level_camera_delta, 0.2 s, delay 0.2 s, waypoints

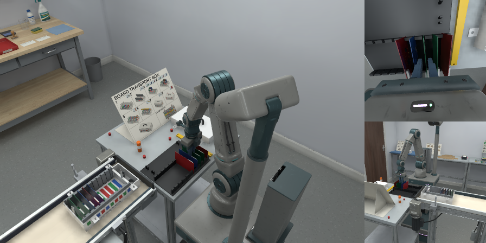R 41 1017 952, 1 100 -1, 66 0 75, 15. Base. Camera 1090, 0 65 76, 100 1 0

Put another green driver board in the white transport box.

R501500500500500501485 B500500500
